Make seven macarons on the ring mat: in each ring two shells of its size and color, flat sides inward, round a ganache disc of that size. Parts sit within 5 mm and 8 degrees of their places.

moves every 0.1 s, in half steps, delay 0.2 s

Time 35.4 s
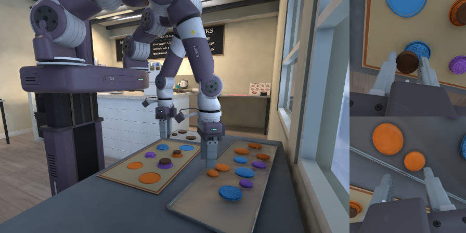C511 R526564380500600501512501401049e494444381 L490559438501600501463501407035e509438420

R502500499 Le493496504
hold
hold
hold
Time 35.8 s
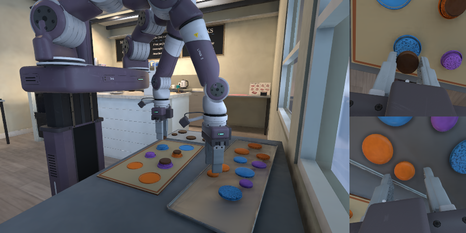C511 R528565377500600501514501401049e494447379 L488559436500600500463500407035e504438416

hold
R498498501
R500498503 L497500500
L496500498
hold
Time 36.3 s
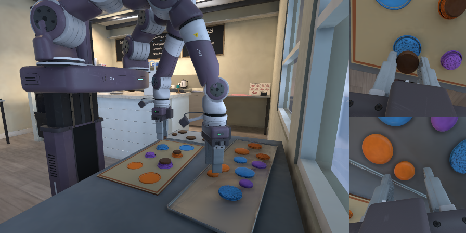C511 R528565377500600501514501401049e494446379 L488559435500600500463500407035e504438416

hold
hold
R503504503 L501506502
R507510505 L503514503
R507520505 L503526503
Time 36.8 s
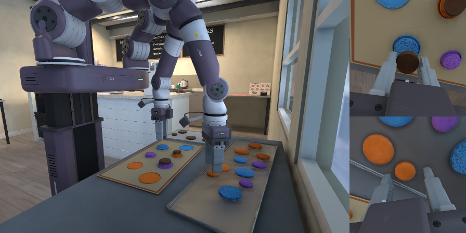C511 R528565377500600501514501401049e494447379 L488559435500600500463500407035e504438416

R505526503 L503536503
R501524502 L501532502
R500516500 L500520500
R497506500 L497508500
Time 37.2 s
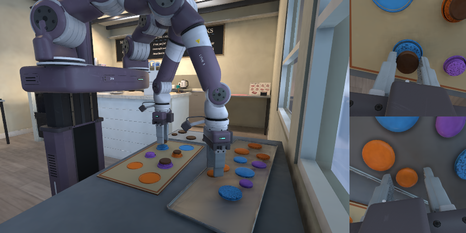C511 R530569378500600501514501401049e495451379 L488565436500600500463500407035e506444416

hold
hold
hold
R500498500500500500483 L498500501500500500514
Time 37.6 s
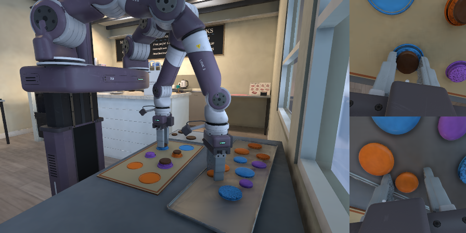C511 R530572378500600501514501401049e496453379 L489568436500600500463500407035e506447415

hold
R498498501
hold
R498484501 L500488500
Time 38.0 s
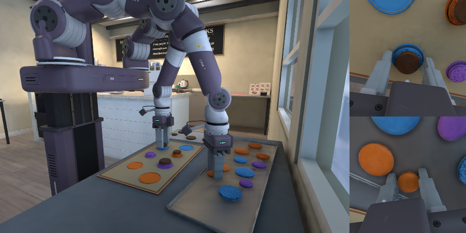C511 R530572377500600501514501401034e496453379 L489568436500600500463500407049e507447416

R497458503 L500470500
R491444511 L505460509
R480450523 L516464524
R468468542 L531476544500500500496
